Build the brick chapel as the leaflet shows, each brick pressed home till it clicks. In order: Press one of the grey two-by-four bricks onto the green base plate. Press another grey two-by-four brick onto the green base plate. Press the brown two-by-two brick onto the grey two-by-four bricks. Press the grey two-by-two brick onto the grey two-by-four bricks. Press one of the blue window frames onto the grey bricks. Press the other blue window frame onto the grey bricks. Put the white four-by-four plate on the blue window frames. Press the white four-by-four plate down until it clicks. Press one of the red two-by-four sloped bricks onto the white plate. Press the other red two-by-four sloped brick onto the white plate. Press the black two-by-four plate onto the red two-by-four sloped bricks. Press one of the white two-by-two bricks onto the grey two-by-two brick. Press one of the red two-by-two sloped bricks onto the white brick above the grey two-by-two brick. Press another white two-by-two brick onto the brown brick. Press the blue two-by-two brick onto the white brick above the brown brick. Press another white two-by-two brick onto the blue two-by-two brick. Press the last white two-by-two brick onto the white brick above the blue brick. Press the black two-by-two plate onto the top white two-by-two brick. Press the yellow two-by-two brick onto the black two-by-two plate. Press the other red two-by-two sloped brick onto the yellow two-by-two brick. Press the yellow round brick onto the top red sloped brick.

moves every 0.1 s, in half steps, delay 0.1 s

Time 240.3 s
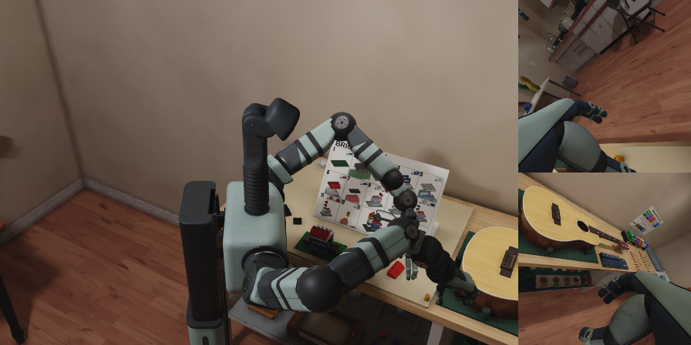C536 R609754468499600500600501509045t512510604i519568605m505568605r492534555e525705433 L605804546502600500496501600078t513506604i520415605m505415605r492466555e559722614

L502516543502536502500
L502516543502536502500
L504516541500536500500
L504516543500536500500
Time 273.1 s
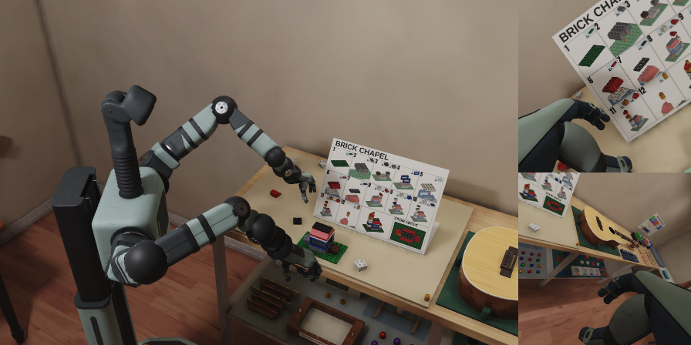C536 R520754488499600500600501509045t512510604i519568605m505568605r492534555e436705454 L537801635525596488460499408050t513491604i519427605m505430605r492466555e464716640

L473504601499488494500t500494500i500502500m500503500e464512563
L473508601499488494500t500499500m500501500
L473510599499488492500t500501500i501501500
L473512601499486492500
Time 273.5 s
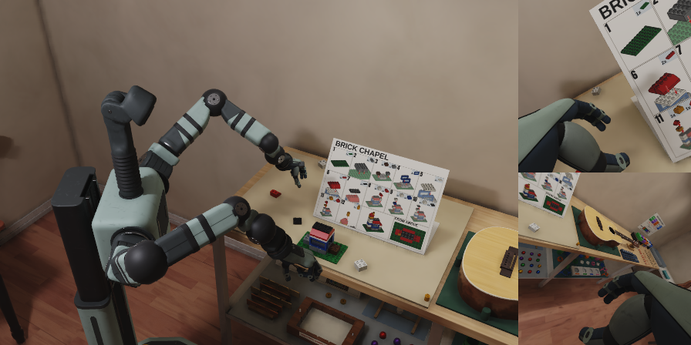C536 R520754488499600500600501509045t512510604i519568605m505568605r492534555e437705454 L532802658531594489469499405044t513488604i519430605m505432605r492466555e455719654

L473514599499486494500
L473518597499488494500i500501500
L473520597499488492500
L471522599499486492500
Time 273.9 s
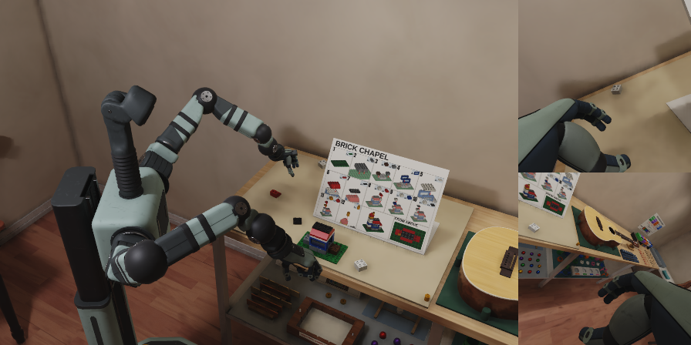C536 R520754489499600500600501509045t512510604i519568605m505568605r492534555e437705454 L526806680537592491478500402046t513490604i520431605m505432605r492466555e446724665

L473522597501486492500
L473524597501488492500
L474522595499488492500
L474520595499486492500
